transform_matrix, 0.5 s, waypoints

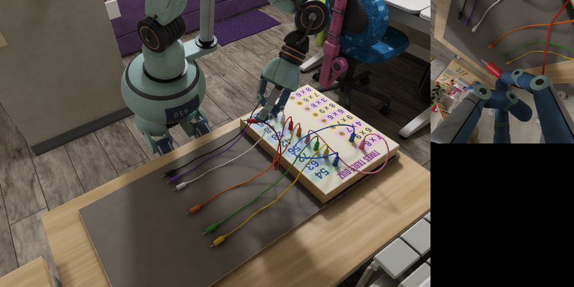R 466 16 216, 7 -60 -80, 96 26 -11, 11, tips 0 28 101, 6 3 144, -6 2 144. Base. Camera 948 -386 780, -61 34 -72, 54 84 -7
matrix: -0.279 0.958 0.071 0.466 0.756 0.265 -0.599 0.016 -0.592 -0.114 -0.798 0.216; gripper: 0.011; thumb: 0.000 0.028 0.101; index: 0.006 0.003 0.144; middle: -0.006 0.002 0.144
base: 0.000 0.000 0.000

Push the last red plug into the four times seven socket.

matrix: 0.268 0.958 0.106 0.481 0.790 -0.156 -0.593 0.131 -0.551 0.242 -0.798 0.215; gripper: 0.009; index: -0.004 0.001 0.138; middle: 0.005 0.001 0.137
